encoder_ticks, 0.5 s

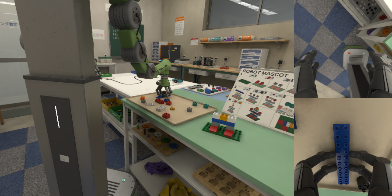R joints 13 22 18 58 138 121 65, 575 -309 2, 0 0 -100, 49 87 0, 29, tips 18 -24 130, 18 21 130, -18 21 130, -18 -22 131. L joints 6 -46 92 70 69 -159 153, 397 230 156, 0 0 -100, 0 -100 0, 126, tips 18 74 147, 18 -74 147, -18 -74 147, -18 74 147. Torso joints 664. Base. Camera -630 -495 369, 92 25 -30, 27 -96 1
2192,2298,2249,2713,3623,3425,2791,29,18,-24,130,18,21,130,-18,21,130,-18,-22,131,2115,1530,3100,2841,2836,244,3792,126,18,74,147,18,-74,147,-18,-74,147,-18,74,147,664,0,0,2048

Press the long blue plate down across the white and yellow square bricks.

2195,2280,2286,2733,3585,3488,2762,23,18,-22,129,18,17,128,-18,16,128,-18,-16,128,2115,1529,3100,2842,2836,244,3792,126,18,74,147,18,-74,147,-18,-74,147,-18,74,147,664,0,0,2048
